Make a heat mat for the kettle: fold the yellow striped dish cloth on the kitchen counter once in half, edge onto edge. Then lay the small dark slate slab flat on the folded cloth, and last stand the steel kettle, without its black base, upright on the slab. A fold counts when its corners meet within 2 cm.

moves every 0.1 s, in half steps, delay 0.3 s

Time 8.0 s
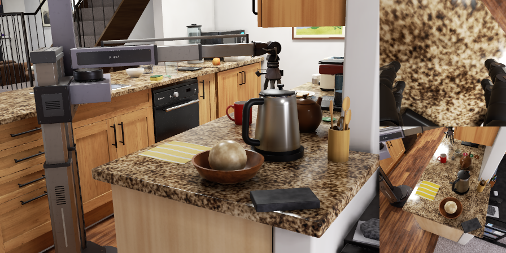C515 R598607801500600500485500599126t518426647i518574647m482574647r482426647e573546799

hold
R489500491500504500500t500506500i500494500m500494500r500506500
R472500477500512500500t500512500i500489500m500489500r500511500
R451500461501522502500t500511500i500489500m500489500r500511500
R429500444501532502500t500509499i500490499m500490499r500510499
R416500436501536502500t500506500i500489500m500489500r500511500
R412500437501536502500t500505500i500489500m500489500r500511500
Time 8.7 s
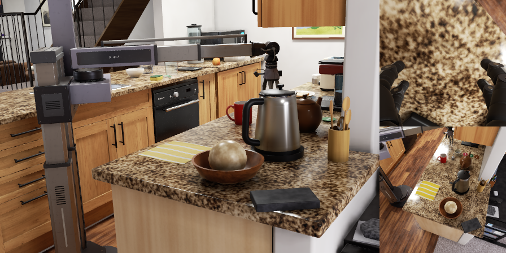C515 R594607798500600500490500600114t518435647i518565647m482565647r482435647e570546797

R412500437501536502500t500505500i500488500m500488500r500512500
R412500437501536502500t500507500i500489500m500489500r500511500
R412500437501534504500t500508500i500489500m500489500r500511500
R413500439499534504500t500508500i500488500m500488500r500512500
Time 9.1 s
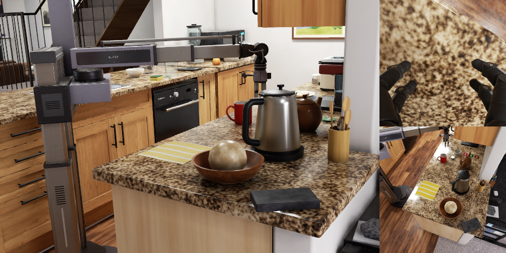C515 R576607785499600501516499599092t518444647i518552647m482552647r482448647e554546785

R411500439499534504500t500509500i500488500m500488500r500512500
R411500439499536502500t500509500i500488500m500488500r500512500
R411500439499536502500t500509500i500488500m500488500r500512500
R411500441499534502500t500511500i500488500m500488500r500512500
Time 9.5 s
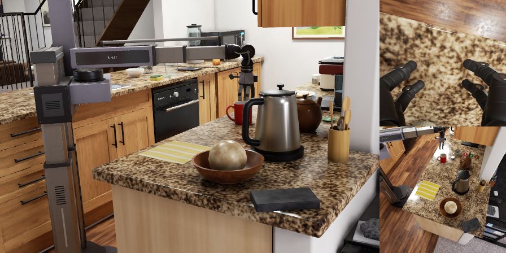C515 R558607771497600502541500591069t518453647i518538647m482538647r482462647e537546773

R411500439499534502500t500512500i500489500m500489500r500511500
R411500439499536502500t500512500i500494500m500494500r500506500
R413500439501536502500t500512500i500496500m500496500r500504500
R412500437501538502500t500504499i500492498m500492498r500508498
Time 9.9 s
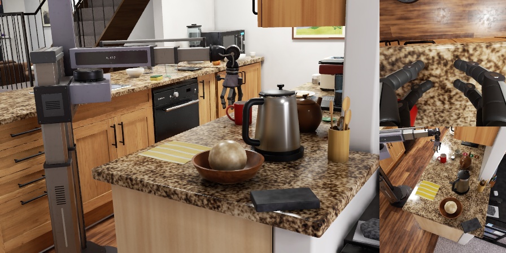C515 R538607758496600503563500578041t518466647i518524647m482524647r482476647e518546762

R416500438499538502500t500512496i500479492m500479492r500521492
R422500436499538502500t500504500i500501500m500501500r500499500
R428500434499538502500t500508499i500494498m500494498r500506498
R432500433499536502500t500498502i500511504m500511504r500489504
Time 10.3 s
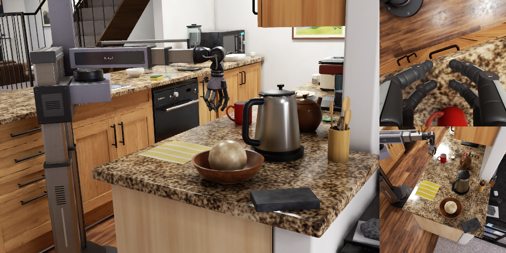C515 R520607745496600504582501558021t518478646i518515646m482515646r482485646e500546750

R437500431497536503500m500507502r500493502
R444500427496538501500i500508502
R452500425498538501500
R455500420498538499500
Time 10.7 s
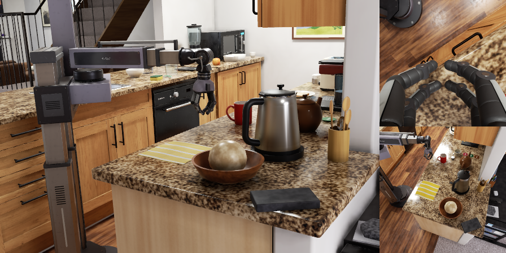C515 R504607731496600505594503533013t518484646i518513645m482513645r482487645e486546739

R461500418496536499500r500499500
R466500416496536501500
R470500413496536501500
R473500410496536499500
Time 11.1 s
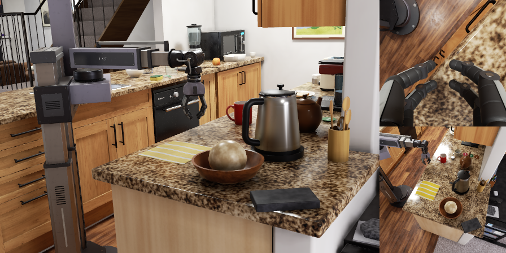C515 R494607714497600504600502506020t518482647i518518647m482518646r482482646e475546726

R474500408496538499500
R476500407498538499500
R475500405498538499500
R473500404496536499500
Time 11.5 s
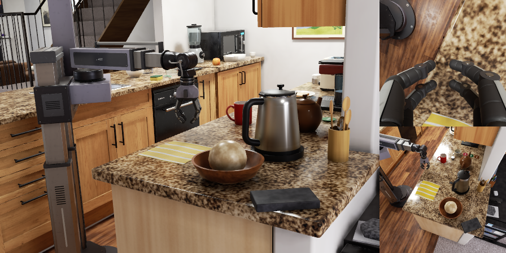C515 R488607695498600503598502478020t518482647i518518647m482518646r482482646e469546711

R473500412496534501500
R477500425498530501500
R483500443498524499500
R487500456498518499500
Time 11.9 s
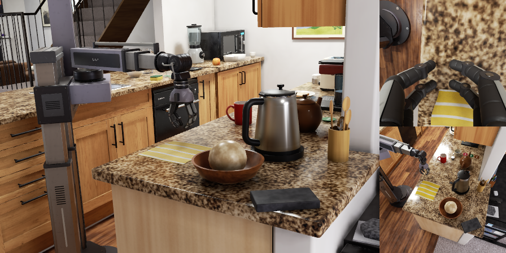C515 R482607675500600501588501453020t518482647i518518647m482518646r482482646e465546694

R492500473498510501500
hold
hold
R501500502500500500500
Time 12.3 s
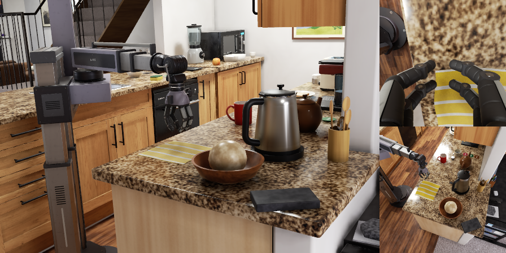C515 R479607664500600500579500439020t518482647i518518647m482518646r482482646e462546683

R500500500
R500502500
R500512500e500512500
R500528500e500528500
R500542500e500540500
R500544500e500544500
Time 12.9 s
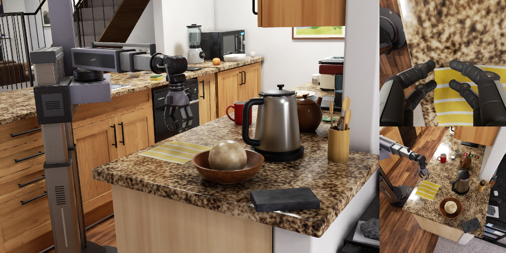C515 R479607663500600500579500438020t518482647i518518647m482518646r482482646e462546682

R500532500e500532500
R500516500e500516500
hold
hold
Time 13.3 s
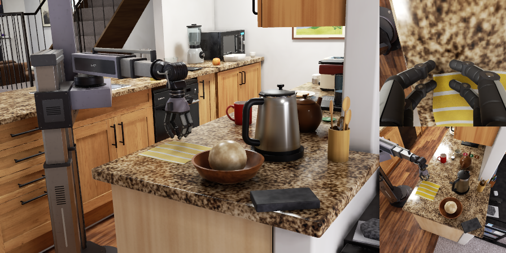C515 R479615663500600500579500439020t518482647i518518647m482518646r482482646e462553682

hold
Rt500505500i500495500m500496500r500504500
hold
Rt500505500i500495500m500496500r500504500
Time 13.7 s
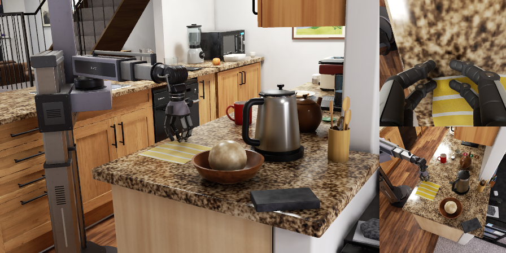C515 R479617663500600500579500439020t518482647i518518647m482518646r482482646e462555682

Rt500505500i500495500m500496500r500504500
Rt500505500i500495500m500496500r500504500
Rt500505500i500495500m500496500r500504500
Rt500505500i500495500m500496501r500504501
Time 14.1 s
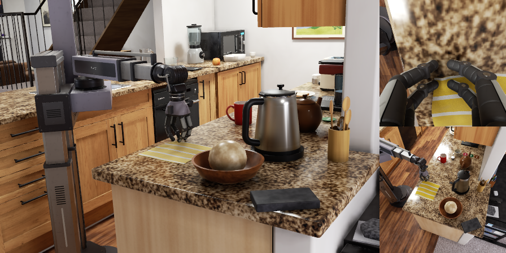C515 R479617663500600500579500439011t518487647i518514647m482514646r482485646e462555682

Rt500505500i500495500m500496501r500504501
Rt500505500i500495500m500496500r500505500
Rt500506500i500494500m500495500r500505500
Ri500493499m500494500r500506500
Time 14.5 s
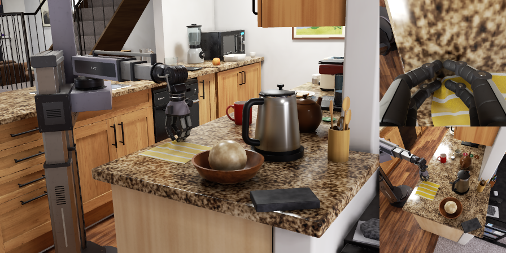C515 R479617663500600500579500439000t518493647i518508647m482510646r482490646e462555682

Rt500504498i500496498m500497499r500503499
Rt500516492i500479489m500481490r500519490
R502500499t500526484i500464477m500466478r500534478
R500494500t500532478i500456467m500458469r500542469
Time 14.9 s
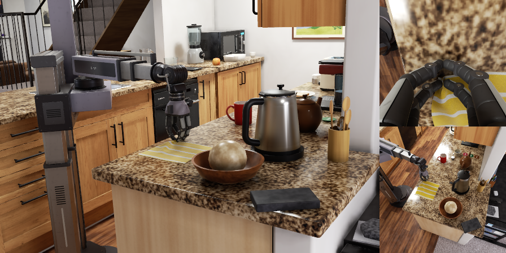C515 R479616663500600500579500439000t518495649i518508648m482508648r482492648e462555682

R500488500m500458469r500542469
hold
hold
hold
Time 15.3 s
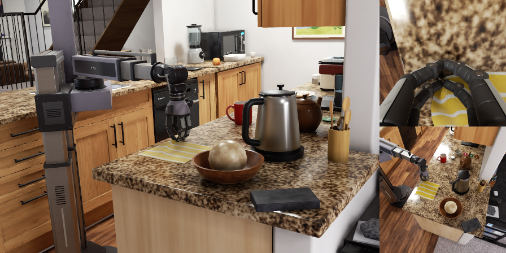C515 R479616663500600500579500439000t518498647i518507647m482508647r482493647e462555682

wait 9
R499500498510500493500
R499498496520502483500
R497492490527502479500
R499488490528500477500
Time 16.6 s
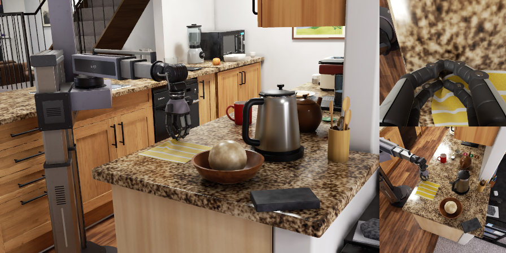C515 R479615663500600500579500439000t518498647i518507647m482507647r482493647e462554682

R502482485528500477500
R501476481530500476500
R504472472530500476500
R504466459530500476500
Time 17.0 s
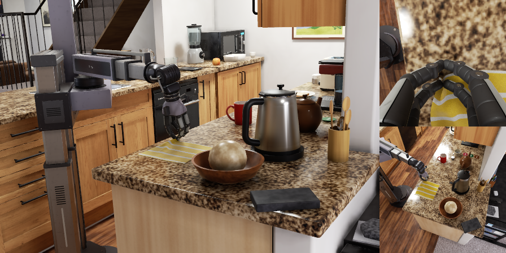C515 R479614662513598517578500438000t518498647i518507647m482507647r482493647e456554671

R505464440528500477500
R502460422527502477500
R496466409522504483500
R485474402518508490500
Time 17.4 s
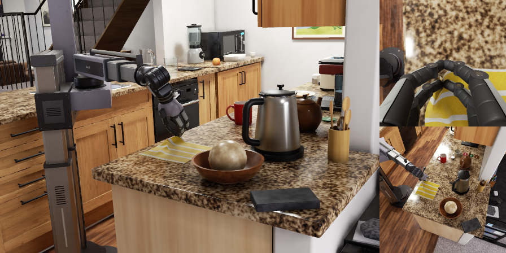C515 R480608657530588537578500438000t518498647i518507647m482507647r482493647e449554655

R471482398515514495500
R459488406510522499500
R455496426507528504500
R456500444509534508500
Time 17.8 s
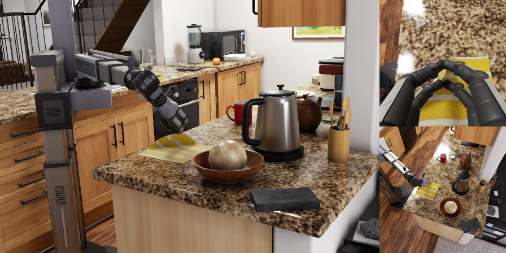C515 R480600639541576550577501436000t518498647i518507647m482507647r482493647e443554630

R463502459510536512500
R470504471508536512500
R477506480507536510500
R482506489507534510500
